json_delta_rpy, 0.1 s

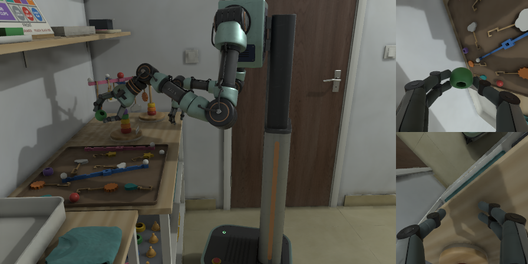R 469 -325 855, 12 -13 -98, 40 91 -7, 59, tips 0 -39 146, 12 37 147, -12 38 146. L 540 361 1078, 75 23 -62, -66 23 -72, 36, tips 0 27 145, 12 -27 147, -12 -26 147. Base. Camera -94 1367 1390, 24 -91 -33, -97 -24 -2

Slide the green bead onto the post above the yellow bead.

{"right": {"grip": 0.48}, "left": {"position": {"x": 6.0, "y": -11.9, "z": 23.2}, "rotation": {"roll": -0.6, "pitch": -4.1, "yaw": -1.2}, "grip": 0.17}}
